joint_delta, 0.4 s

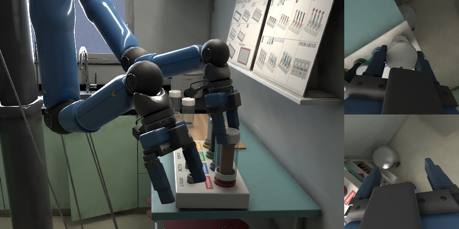R joints 42 -5 127 -1 -93 1, 376 -486 178, 34 -32 -88, -68 -73 0, 94. L joints -47 41 65 -1 -91 4, 522 -247 193, 19 -17 -97, -68 -73 0, 60. Torso joints 800. Base. Camera 310 -1028 486, 7 96 -28, 100 -7 2

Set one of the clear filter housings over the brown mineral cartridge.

L499500498500503501494 B500500500
